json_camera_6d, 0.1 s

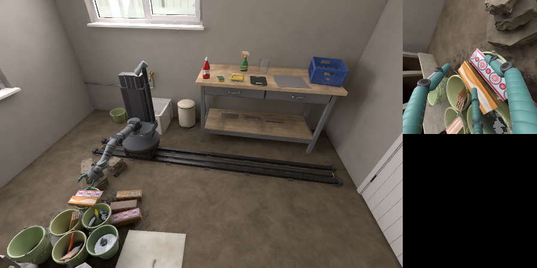R -1014 431 1697, -70 61 36, 14 -37 92, 98. Base. Camera 1704, 0 -79 -61
{"arm": {"position": [-1.014, 0.431, 1.697], "rotation": [-0.697, -0.695, -0.177, 0.140, -0.374, 0.917], "gripper": 0.098}, "base": [0.000, 0.000, 0.000]}

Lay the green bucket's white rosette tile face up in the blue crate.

{"arm": {"position": [-1.013, 0.448, 1.710], "rotation": [-0.697, -0.695, -0.177, 0.140, -0.373, 0.917], "gripper": 0.098}, "base": [0.000, 0.000, 0.000]}
